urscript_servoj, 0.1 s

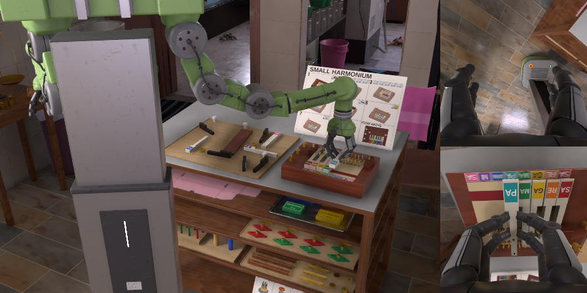R joints 79 20 33 44 139 121 3, 185 -709 881, 0 1 -100, 54 84 1, 7, tips 18 -12 145, 18 11 145, -18 11 145, -18 -12 145. L joints 26 -35 92 60 69 -158 134, 398 348 1011, 0 0 -100, 0 -100 0, 126, tips 18 74 147, 18 -74 147, -18 -74 147, -18 74 147. Torso joints 772. Base. Camera -1350 -281 1715, 89 0 -45, -2 -100 -4
servoj([1.3707, 0.3562, 0.5736, 0.7744, 2.4191, 2.1144, 0.0464]) # right
rq_move(241) # right
set_thumb([0.018, -0.012, 0.145]) # right
set_index([0.018, 0.011, 0.145]) # right
set_middle([-0.018, 0.011, 0.145]) # right
set_ring([-0.018, -0.012, 0.145]) # right
servoj([0.4459, -0.6173, 1.6033, 1.0489, 1.2068, -2.7660, 2.3316]) # left
rq_move(0) # left
set_thumb([0.018, 0.074, 0.147]) # left
set_index([0.018, -0.074, 0.147]) # left
set_middle([-0.018, -0.074, 0.147]) # left
set_ring([-0.018, 0.074, 0.147]) # left
set_torso([0.772])
set_base([0.000, 0.000, 0.0000])

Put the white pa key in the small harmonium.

servoj([1.3707, 0.3627, 0.5531, 0.7722, 2.4349, 2.0869, 0.0622]) # right
rq_move(255) # right
set_thumb([0.018, -0.001, 0.140]) # right
set_index([0.018, -0.006, 0.137]) # right
set_middle([-0.018, -0.001, 0.140]) # right
set_ring([-0.018, 0.001, 0.140]) # right
